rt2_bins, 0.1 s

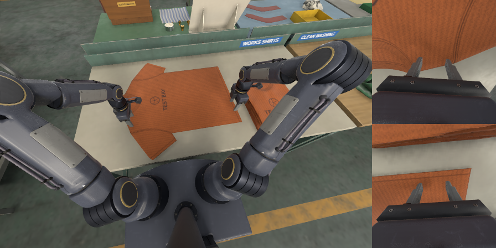R 454 -375 43, -1 0 -100, -100 0 1, 57. L 454 224 42, -1 0 -100, -100 0 1, 57. Base. Camera 37 -12 672, 47 -8 -88, -18 -98 0

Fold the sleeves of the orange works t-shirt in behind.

0 129 128 126 128 128 128 124 128 128 126 128 128 128 123 128 128 128
